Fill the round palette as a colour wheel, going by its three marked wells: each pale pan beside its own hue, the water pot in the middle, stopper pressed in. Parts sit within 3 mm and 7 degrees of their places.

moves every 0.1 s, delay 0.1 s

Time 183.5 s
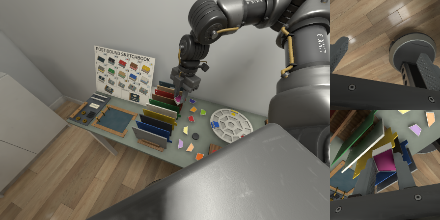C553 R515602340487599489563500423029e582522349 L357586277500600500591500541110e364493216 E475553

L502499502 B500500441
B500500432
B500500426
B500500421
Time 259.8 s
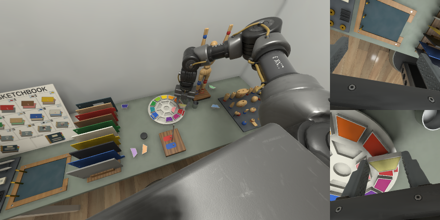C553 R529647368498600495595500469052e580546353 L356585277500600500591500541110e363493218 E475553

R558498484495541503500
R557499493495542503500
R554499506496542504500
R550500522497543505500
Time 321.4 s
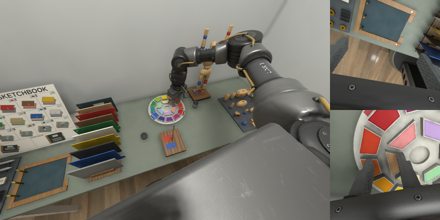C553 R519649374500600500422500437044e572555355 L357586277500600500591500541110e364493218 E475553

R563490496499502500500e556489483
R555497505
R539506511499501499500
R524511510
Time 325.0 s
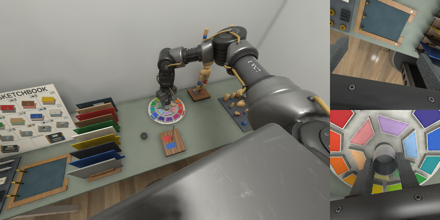C553 R501648369500600500420500440035e555553357 L357586277500600500591500541110e363493218 E475553

R500511500
R500508500
R500503500
hold
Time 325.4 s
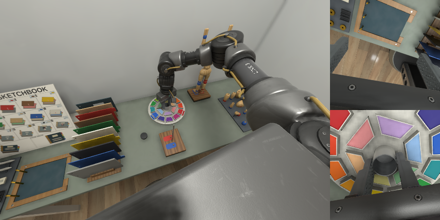C553 R502652369500600500420500440035e554556356 L356586277500600500591500541110e363493218 E475553

hold
R500500500500500500510
R500500500500500500508
hold
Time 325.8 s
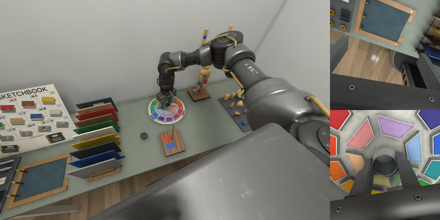C553 R502652370500600500420500440043e554556356 L356586277500600500591500541110e363493218 E475553

hold
R500494500
R500485500e500488502
R495478493500498500507e498481501
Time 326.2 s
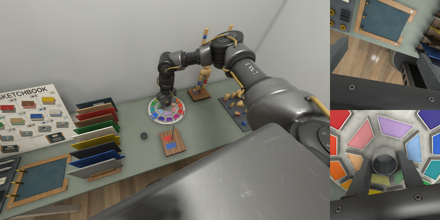C553 R502651370500600500420500440043e554556356 L356586277500600500591500541110e363493218 E475553

R487477479500495500500e493483499
R477483464500492500500
R469492453500491500500
R465500448500490500500
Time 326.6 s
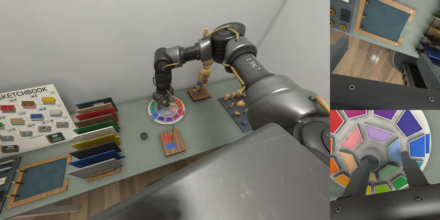C553 R496644361500600500424500434050e552550357 L356586277500600500591500541110e363493218 E475553

R464505446499489499500
R464508446499488500500e455506493
R465510447500489500500
R467513449500489500500
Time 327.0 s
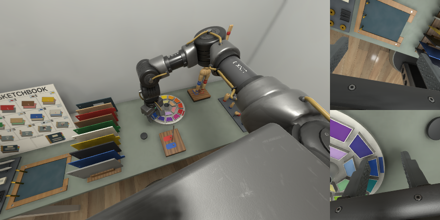C553 R482646341500600500435500424050e538552355 L357586277500600500591500541110e363493218 E475553

R470514454500490500500
R476515463500492501500
R483514475500495501500
R491511486
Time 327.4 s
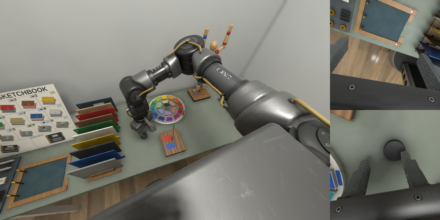C553 R472651324500600500444500417050e522557350 L357586277500600500591500541110e363493218 E475553

R496506494
hold
hold
R500500500500499500500
hold
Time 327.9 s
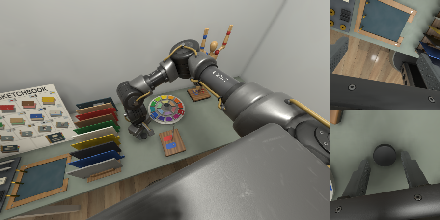C553 R470653322500600500445500416050e518560348 L356586277500600500591500541110e363493218 E475553

hold
R501507500
R501514500500501500500
R501515500
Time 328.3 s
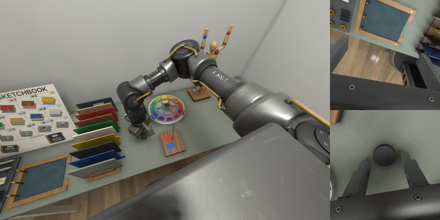C553 R470653322500600500446500416050e518560348 L357586277500600500591500541110e363493218 E475553

R500510500
hold
hold
hold
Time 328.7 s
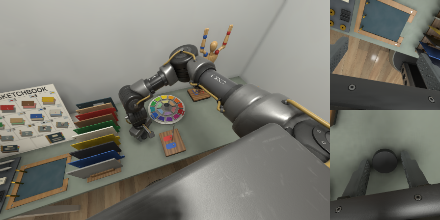C553 R470658322500600500445500416050e518564348 L357586277500600500591500541110e363493218 E475553

R501500500500500500480
hold
hold
R500500500
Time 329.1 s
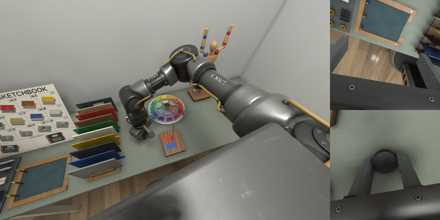C553 R470658322500600500445500416038e518564348 L357586277500600500591500541110e363493218 E475553

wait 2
R500495500500500500490
R501486501
R506477510
R515473522e521475511
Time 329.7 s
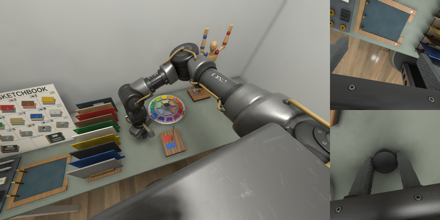C553 R470655322500600500445500416037e518563348 L357586277500600500591500541110e363493218 E475553

R524475536e533475514
R530479544e542477515 Le500500500
R533482550
R535486551
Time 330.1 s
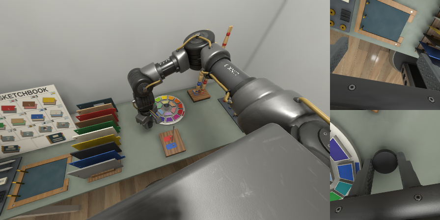C553 R479647336500600500445500416037e529554353 L356586277500600500591500541110e363493218 E475553

R535488552
R535492553
R533495551
R531498547e528493502
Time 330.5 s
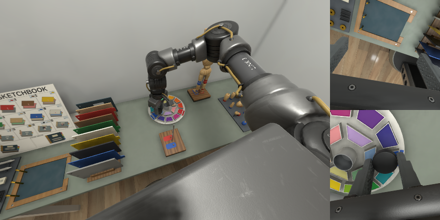C553 R492642356500600500445500416037e546549356 L356585277500600500591500541110e363493218 E475553

R525502537
R517507525
R509508514
R504505506
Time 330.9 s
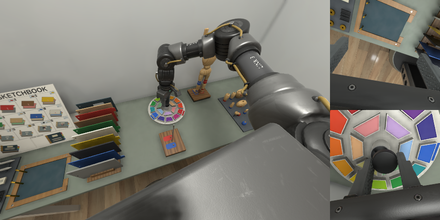C553 R501643368500600500445500416037e554548357 L356585277500600500591500541110e363493218 E475553

hold
hold
hold
R500504500500499500500
R500508501
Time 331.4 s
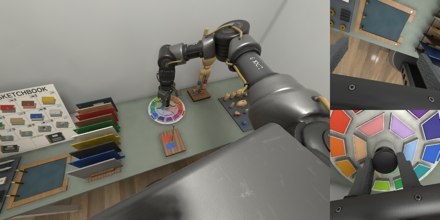C553 R502644369500600500445500416037e555549357 L356586277500600500591500541110e363493218 E475553

R501510500
R500508500
R500509500
R500510500
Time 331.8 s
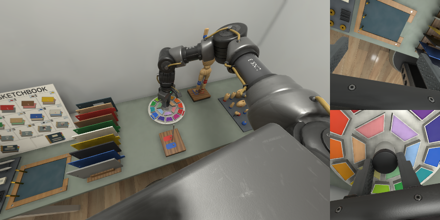C553 R502647369500600500446500416037e554551357 L356586277500600500591500541110e363493218 E475553

R500510500
R501513500
hold
hold
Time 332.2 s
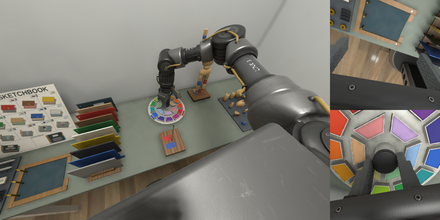C553 R501648370500600501446501416037e554552358 L356586277500600500591500541110e363493219 E475553

R501508500
R501503500
R501499500
R500495500
R500492500
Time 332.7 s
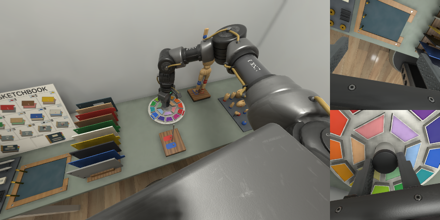C553 R502648370500600500446500416037e555552357 L357586277500600500591500541110e363493218 E475553

R500491500
hold
R500498500
hold
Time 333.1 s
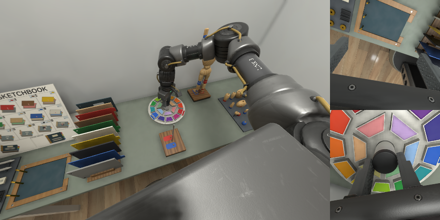C553 R502646370500600500446500416037e555550357 L356585277500600500591500541110e363493218 E475553

hold
hold
R500503499
R500506500
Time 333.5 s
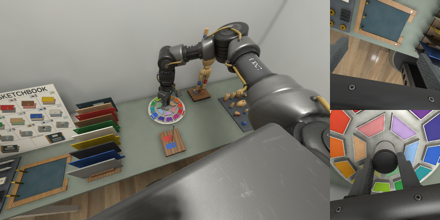C553 R502645370500600500446500416037e555550357 L356585277500600500591500541110e363493218 E475553

R500508500
R500506500
hold
R500501500501501501500
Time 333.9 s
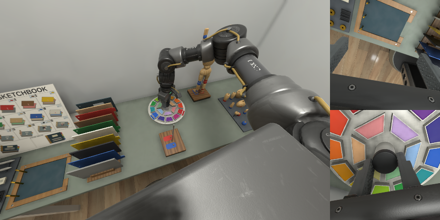C553 R502648369500600500446500416037e554552357 L357586277500600500591500541110e363493218 E475553

hold
hold
hold
hold
R500500500500500500510
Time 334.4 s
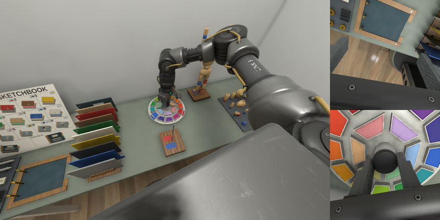C553 R502648369499600501445500416037e555552357 L356585277500600500591500541110e363493218 E475553

R500500500500500500509
hold
hold
R500499500
R500491499e500490499
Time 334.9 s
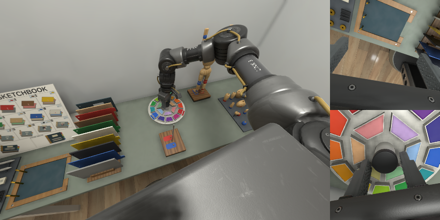C553 R502648369499600501445500416046e555552357 L356585277500600500591500541110e363493218 E475553

R499482497500500500512
R497473487
R495470475
R492468464e497471498
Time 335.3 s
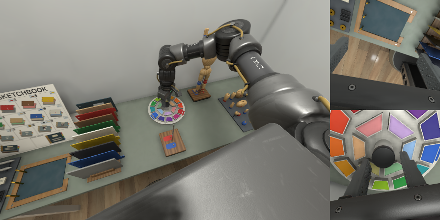C553 R501643368499600501445500416053e556548356 L356586277500600500591500541110e363493218 E475553

R491469459499500499500e492469497
R491472457e490474497
R492478460e490482497
R493482469e488481496
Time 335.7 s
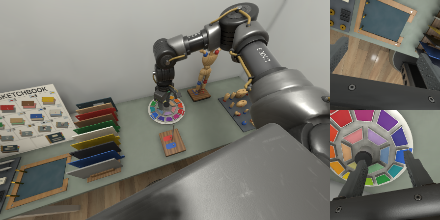C553 R498631354500600501445500416058e554538356 L357586277500600500591500541110e363493218 E475553

R495488478e490480496
R497493488e493486497
hold
hold
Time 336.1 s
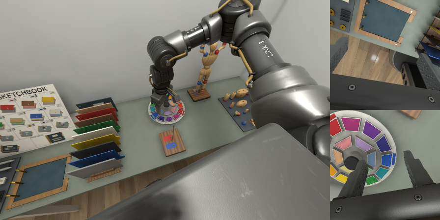C553 R496626344500600500445500416058e550531354 L356585277500600500591500541110e363493218 E475553

hold
hold
hold
hold
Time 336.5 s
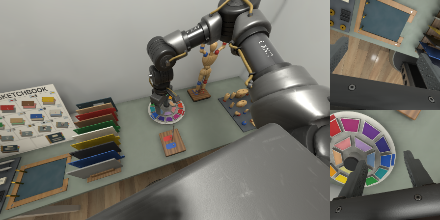C553 R496626344500600500445500416058e550531354 L356586277500600500591500541110e363493218 E475553

hold
hold
hold
hold
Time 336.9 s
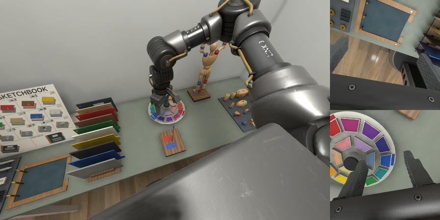C553 R496626344500600500445500416058e550531354 L357586277500600500591500541110e363493218 E475553

hold
hold
hold
hold
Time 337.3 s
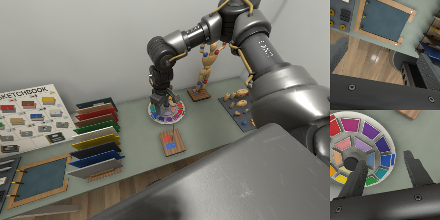C553 R496626344500600500445500416058e550531354 L356586277500600500591500541110e363493218 E475553

done
